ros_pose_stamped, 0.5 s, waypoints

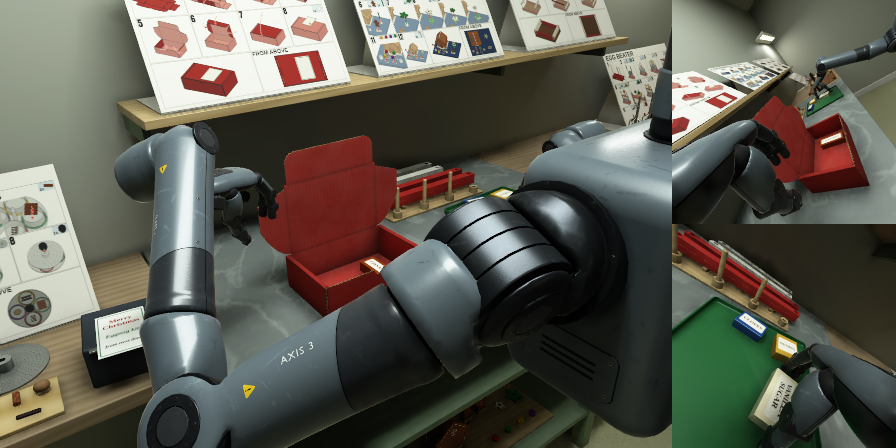R 565 -518 25, -1 1 -100, 96 -27 -1, 93, tips 17 -8 123, 29 101 125, 6 101 125, -13 40 67. L 556 233 203, 16 -32 -94, -39 85 -35, 45, tips 17 -16 124, 26 -78 125, 6 -78 125, -13 -40 67. Base. Camera -172 525 555, 77 -47 -42, -54 -84 -5
right_pose: {position: {x: 0.5649, y: -0.5177, z: 0.0253}, orientation: {x: -0.798, y: -0.602, z: 0.000, w: 0.005}}
right_gripper: {position: 0.0930}
right_thumb: {thumb_x: 0.0169, thumb_y: -0.0083, thumb_z: 0.1233}
right_index: {index_x: 0.0285, index_y: 0.1010, index_z: 0.1250}
right_middle: {middle_x: 0.0056, middle_y: 0.1013, middle_z: 0.1251}
right_ring: {ring_x: -0.0131, ring_y: 0.0403, ring_z: 0.0667}
left_pose: {position: {x: 0.5564, y: 0.2327, z: 0.2029}, orientation: {x: -0.213, y: 0.960, z: -0.174, w: 0.044}}
left_gripper: {position: 0.0455}
left_thumb: {thumb_x: 0.0169, thumb_y: -0.0159, thumb_z: 0.1238}
left_index: {index_x: 0.0263, index_y: -0.0776, index_z: 0.1246}
left_middle: {middle_x: 0.0056, middle_y: -0.0780, middle_z: 0.1249}
left_ring: {ring_x: -0.0131, ring_y: -0.0401, ring_z: 0.0666}
base: {forward: 0.0000, left: 0.0000, turn_left: 0.000}

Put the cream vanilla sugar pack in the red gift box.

right_pose: {position: {x: 0.5644, y: -0.5173, z: 0.0188}, orientation: {x: -0.798, y: -0.602, z: 0.000, w: 0.004}}
right_gripper: {position: 0.0850}
right_thumb: {thumb_x: 0.0169, thumb_y: -0.0023, thumb_z: 0.1243}
right_index: {index_x: 0.0285, index_y: 0.0970, index_z: 0.1250}
right_middle: {middle_x: 0.0056, middle_y: 0.0976, middle_z: 0.1248}
right_ring: {ring_x: -0.0133, ring_y: 0.0404, ring_z: 0.0662}
left_pose: {position: {x: 0.5563, y: 0.2329, z: 0.2028}, orientation: {x: -0.213, y: 0.960, z: -0.174, w: 0.044}}
left_gripper: {position: 0.0457}
left_thumb: {thumb_x: 0.0169, thumb_y: -0.0157, thumb_z: 0.1238}
left_index: {index_x: 0.0260, index_y: -0.0777, index_z: 0.1246}
left_ring: {ring_x: -0.0133, ring_y: -0.0402, ring_z: 0.0658}
